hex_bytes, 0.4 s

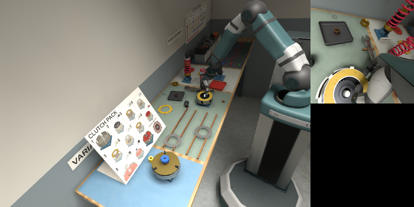R 244 749 1097, -6 93 -36, -22 34 91, 14, tips 17 27 107, 17 69 108, 6 43 74. Base. Camera 809, -8 59 81, 99 13 0

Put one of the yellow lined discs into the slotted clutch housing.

7B27D3809802808822DEC8008008008077DC808800800800800800800
